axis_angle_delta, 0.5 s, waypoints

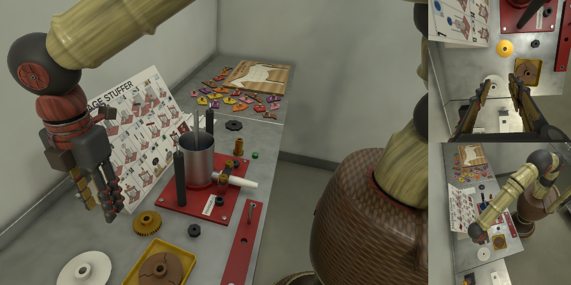R 552 463 167, -1 -1 -100, -96 -27 2, 46. Camera 185 618 560, 45 -68 -58, -83 -56 2

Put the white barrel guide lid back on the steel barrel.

position: 0.2 7.8 -9.3; rotation: 0.90 -0.44 0.07 0.7
